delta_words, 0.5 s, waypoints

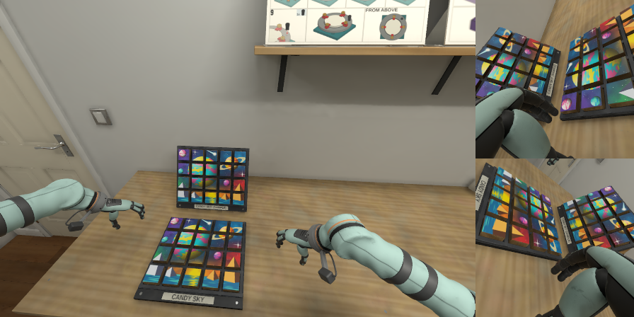R 155 518 270, 0 100 -1, -71 1 70, 61, tips 12 2 105, 18 76 105, 3 76 105. L -377 519 380, 0 100 0, -81 0 -58, 62, tips 13 -2 105, 18 -76 105, 3 -76 105. Base. Head 4 32. Camera 663, 0 56 83, 100 0 0

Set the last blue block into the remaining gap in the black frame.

done
